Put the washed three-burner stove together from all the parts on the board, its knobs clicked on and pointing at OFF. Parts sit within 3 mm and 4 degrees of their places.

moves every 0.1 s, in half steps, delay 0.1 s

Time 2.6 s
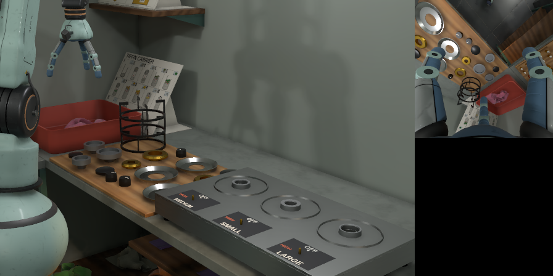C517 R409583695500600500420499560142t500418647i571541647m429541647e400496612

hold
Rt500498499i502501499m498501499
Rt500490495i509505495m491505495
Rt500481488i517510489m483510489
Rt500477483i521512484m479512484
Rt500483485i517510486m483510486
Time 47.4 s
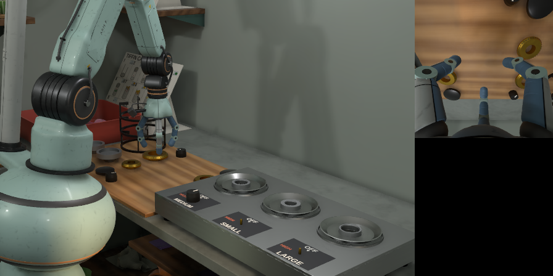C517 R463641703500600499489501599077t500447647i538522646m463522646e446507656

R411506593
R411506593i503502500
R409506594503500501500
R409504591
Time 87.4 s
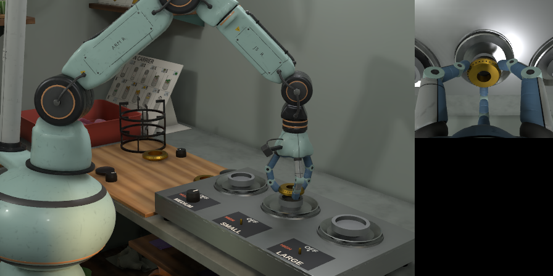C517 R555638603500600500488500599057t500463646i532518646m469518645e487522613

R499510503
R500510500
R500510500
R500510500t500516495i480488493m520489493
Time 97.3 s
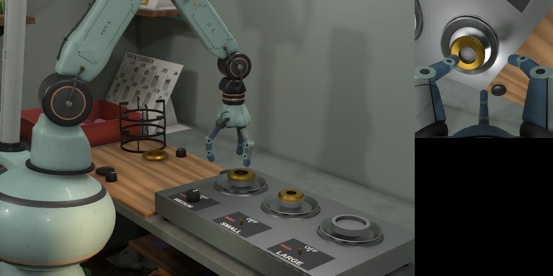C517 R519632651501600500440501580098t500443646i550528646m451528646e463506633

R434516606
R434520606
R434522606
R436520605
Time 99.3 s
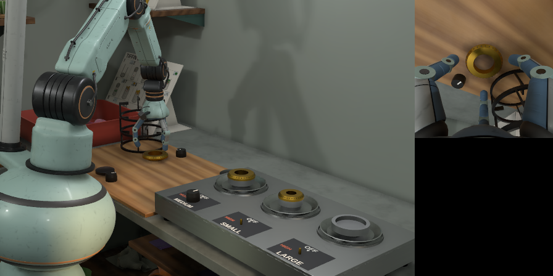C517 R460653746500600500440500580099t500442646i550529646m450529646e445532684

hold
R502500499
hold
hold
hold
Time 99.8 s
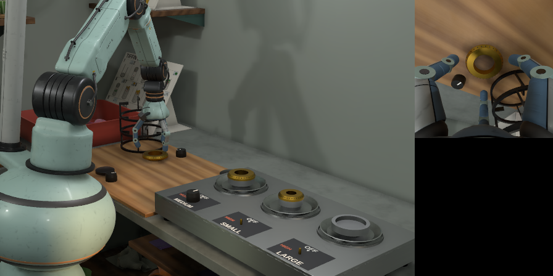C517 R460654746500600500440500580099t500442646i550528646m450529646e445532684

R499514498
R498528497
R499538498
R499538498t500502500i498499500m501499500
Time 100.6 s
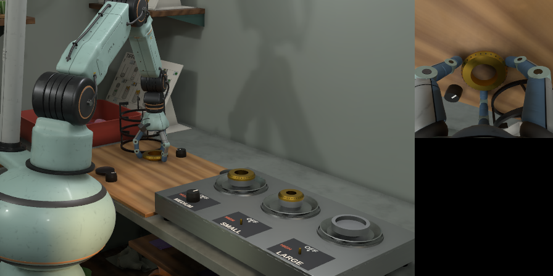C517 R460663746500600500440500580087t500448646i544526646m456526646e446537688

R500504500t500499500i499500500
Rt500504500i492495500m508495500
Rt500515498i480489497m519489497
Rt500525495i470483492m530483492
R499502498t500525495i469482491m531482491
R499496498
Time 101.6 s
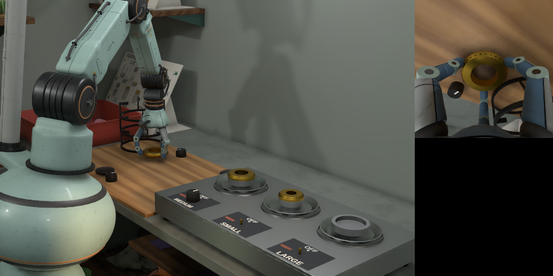C517 R461659745500600500440500580081t500452647i542524646m458524646e446535686

R541440442
R557450419
R567462402
R573470394
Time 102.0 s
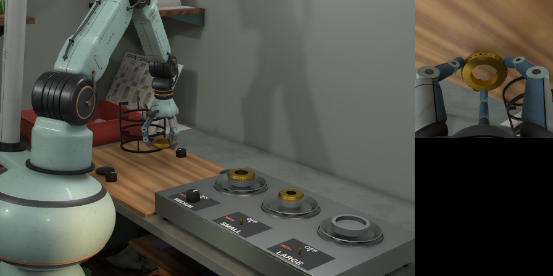C517 R471648730500600501440499580081t500452647i542524646m458524646e449524676

R575476392
R573480394
R573480394
R573478394
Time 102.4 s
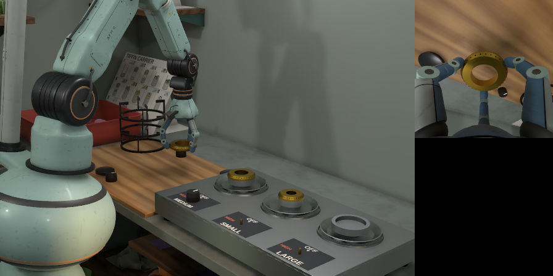C517 R487643707500600501440499580081t500452647i542524646m458524646e455515662

R575478392
R575478392
R573480394
R574480391
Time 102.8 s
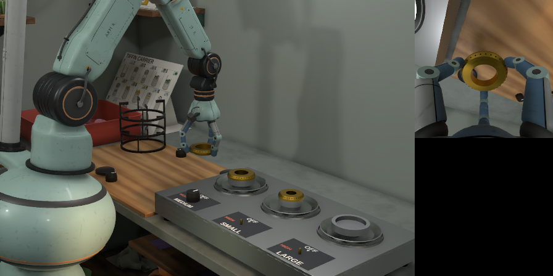C517 R503638683500600501440499580081t500452647i542524646m458524646e460510649

R573480394
R574478395
R576478394
R575480392
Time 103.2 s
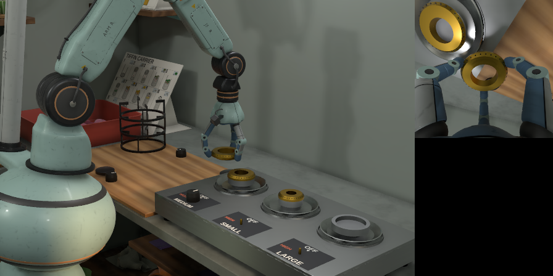C517 R519634660500600501440499580081t500452647i542524646m458524646e464508638

R575480392
R575480392
R573480394m530481491
R574480395
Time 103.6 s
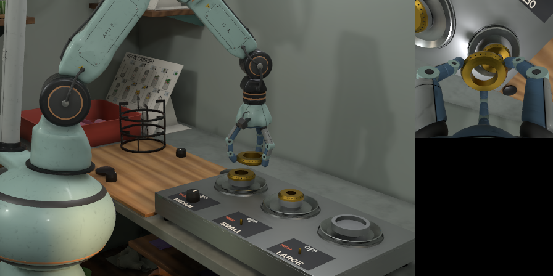C517 R535629636500600501440499580081t500452647i542524646m458524646e470509628

R576480394
R575480392
R573480394
R573480394
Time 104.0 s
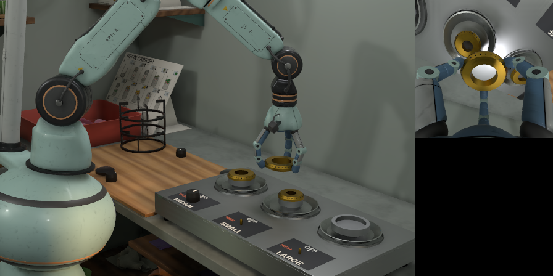C517 R551625613500600500440500580081t500452647i542524646m458524646e478514619

R573482394
R575486392
R575492392
R573508394
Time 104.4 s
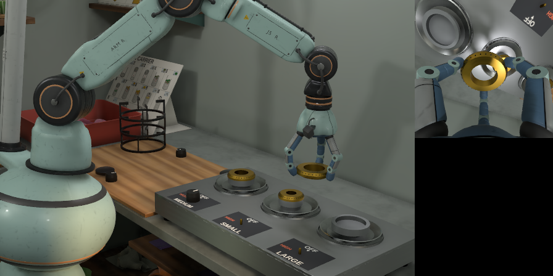C517 R568621589500600500440500580081t500452647i542524646m458524646e488524607

R569524399
R555544420
R540556445
R523556470
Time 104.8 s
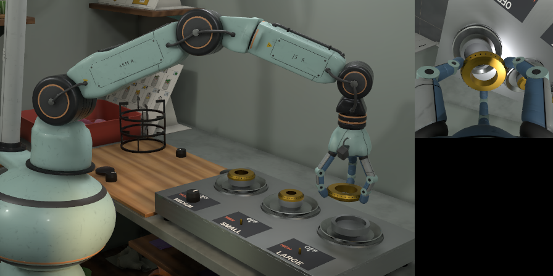C517 R581628569500600500440500580081t500452647i542524646m458524646e499543595

R509546489
R503528498
R500516500
R501506502
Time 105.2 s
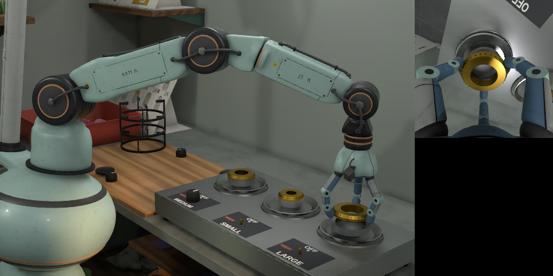C517 R583637566500600500440500580081t500452647i542524646m458524646e503552592

hold
hold
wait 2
R498502501
R498506501
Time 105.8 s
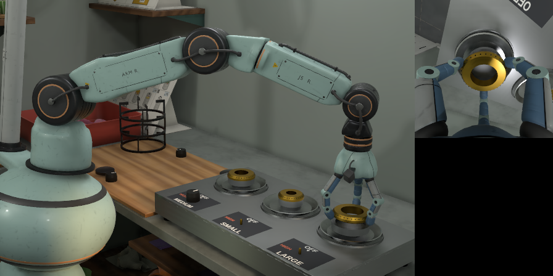C517 R583638566501600500440501580081t500452647i542524646m458524646e503553592

R498510501
R498512501
R500512500
R500510500t500518497i477486495m523485495
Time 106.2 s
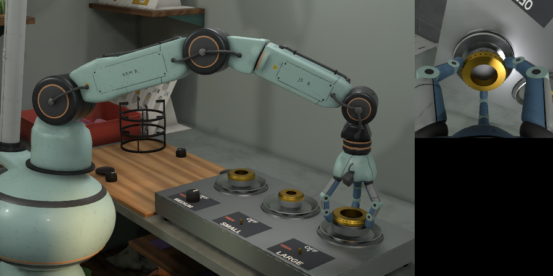C517 R583640567500600500440500580081t500452647i542524646m458524646e503553592

R500508500t500506499i492495499m508495499
R498506501t500499500i501500500m499501500
Rt500497500i503502500m498502500
Rt500496500i504503500m496502500
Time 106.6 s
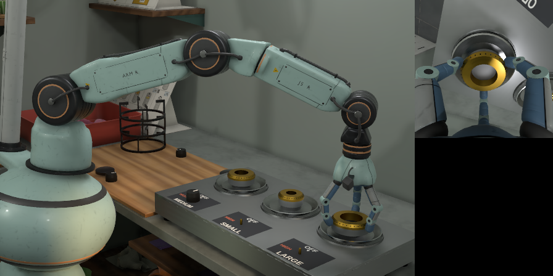C517 R583642567501600500440501580083t500450646i543525646m457525646e504554592

Rt500491500i508505500m492505500
Rt500493500i506503500m494504500
Rt500496500m497502500
R500498500
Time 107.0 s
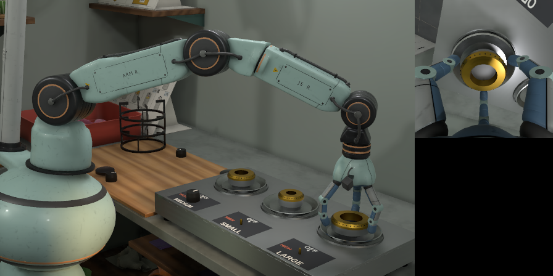C517 R583642567501600500440501580099t500442647i549529647m450529647e503554592

R500490500
R499478503
R494460513
R487450528t500507500i496498500m504497500
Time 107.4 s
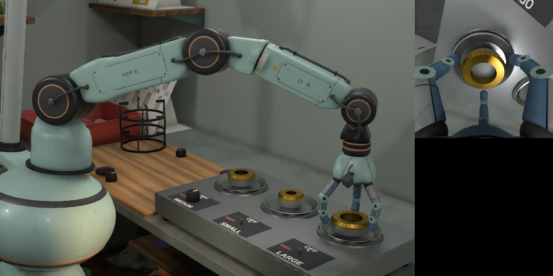C517 R583640567501600500440500580100t500442647i550529647m450529647e503553592

R474452555
R462464583i496497500m504498500
R453478603t500501500i496497500m504498500
R449492611501500502500
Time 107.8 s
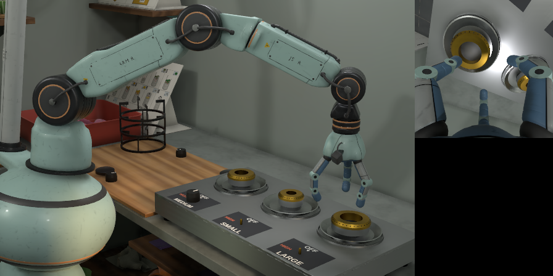C517 R577630579501600500440501580091t500448647i547527647m453527647e498538599

R447498615t500502500
R448502616t500505500i492496500m508496500
R448502616t500501500i499500500m501499500
R447502615m499500500
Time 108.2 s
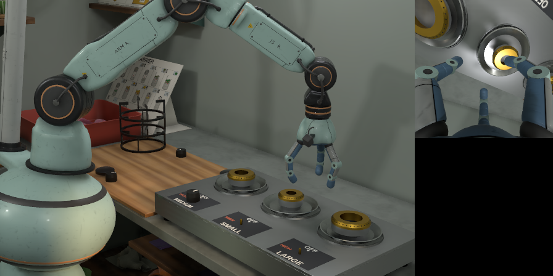C517 R566629603501600500440501580083t500450647i543524647m457525647e490526613

R447502615t500499500
R448504614
R448504614
R447502615
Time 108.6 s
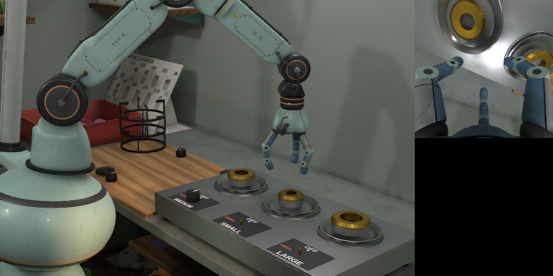C517 R554630629501600500440501580084t500450647i543525647m457524647e483519624

R447502615
R449504615
R448504614
R447506615
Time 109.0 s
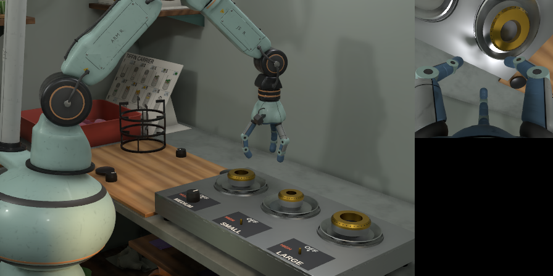C517 R543631654500600500440500580084t500450647i543525647m457524647e476516635

R447512615
R450520613
R452532609
R454546600
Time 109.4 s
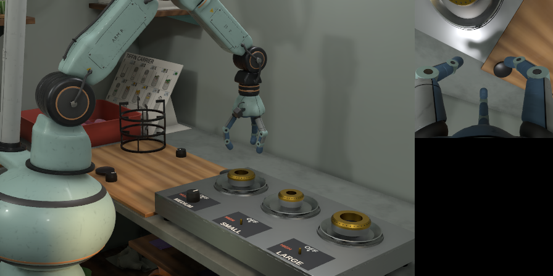C517 R531633679500600500440500580084t500450647i543525647m457524647e472517646

R462558580
R473566557
R485560532
R494548513
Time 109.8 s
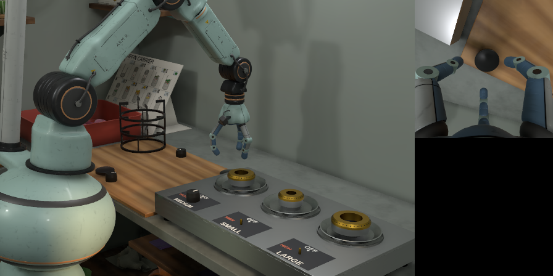C517 R523646697500600500440500580084t500450647i543525646m457525647e473525657

R499530503
R499516498
R499506498
R500504500
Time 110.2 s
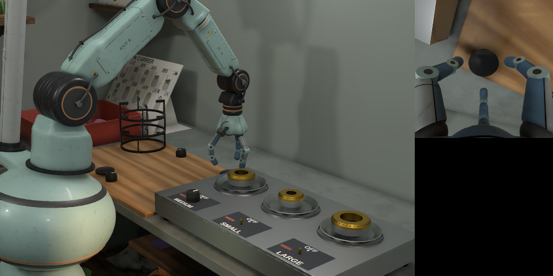C517 R522653699500600500440500580084t500450647i543525646m457524647e475529660

hold
hold
hold
R502512499
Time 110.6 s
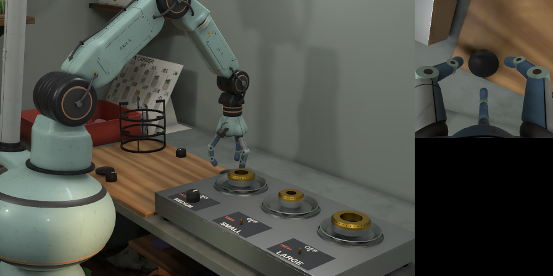C517 R522653699500600500440500580084t500450647i543525647m457524647e475529660

R503526501
R503536501
R501536502i499500500m501500500
R500528500t500507499i492495499m509496499
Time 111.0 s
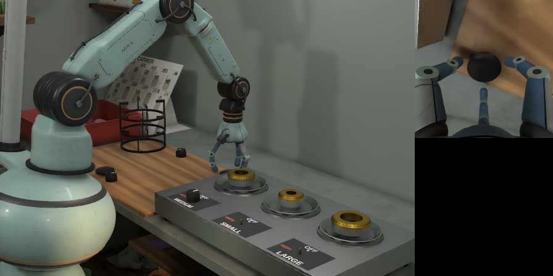C517 R523659699500600500440500580084t500450647i543525647m457525647e477532661

R500518500t500505500i496498500m504498500
R500510500t500512500i491494500m510494500
Rt500507499i491495499m508495499
R500502500t500514497i481489495m519489495
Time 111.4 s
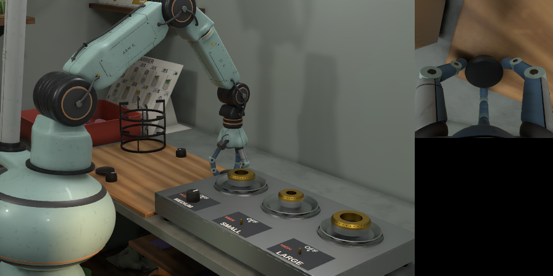C517 R523663699500600500440500580068t500458647i537521646m464521647e479535662

Rt500522493i471484489m528484489
Ri471484489m529484489
Ri472484489
hold
R500494500
R500484500
R500466500
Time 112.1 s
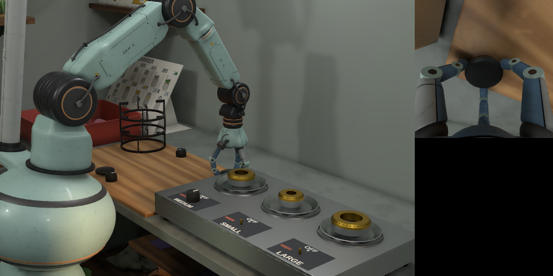C517 R523662699500600500440500580065t500459646i535520646m465520646e479535662

R501450494
R508430480
R518420462
R528424438
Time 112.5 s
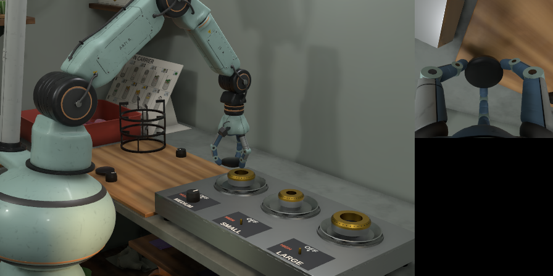C517 R524650696500600501440500580065t500459646i535520646m465520646e476528659

R538436417
R546452402
R550466397
R548478396
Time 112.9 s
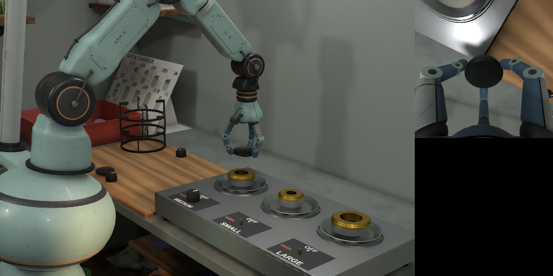C517 R533637677500600501440499580065t500459646i535520646m465520646e474519647

R549482393
R551486392497500499500
R551488392
R549490393
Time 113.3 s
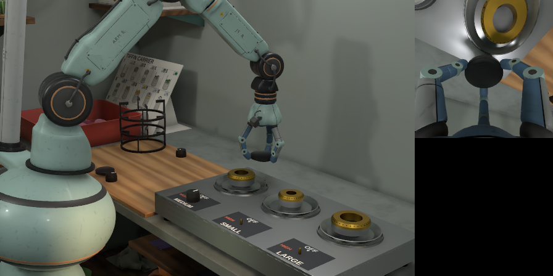C517 R543633654500600500440500580065t500459646i535520646m465520646e477517636

R549488393
R548490391
R549490393
R549488393
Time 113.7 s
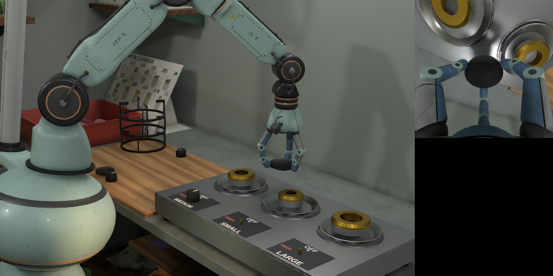C517 R554631630500600500440500580065t500459646i535520646m465520646e483519626

R549490393
R551490392
R549490393
R549488393
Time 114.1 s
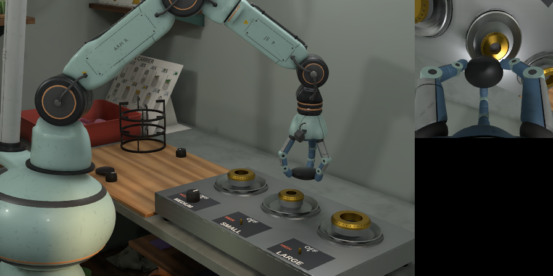C517 R565629606500600500440500580065t500459646i535520646m465520646e489524615

R551490392
R551492392498500501500
R548496396
R544506404
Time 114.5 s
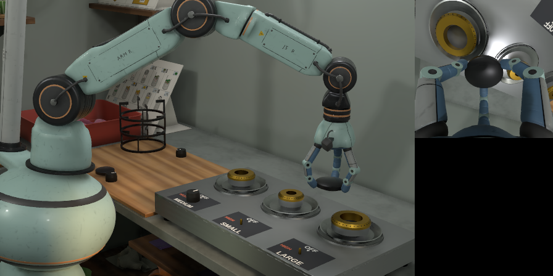C517 R576627582499600500440500580065t500459646i535520646m465520646e496534603

R536516421
R525528447
R514534471
R505526489
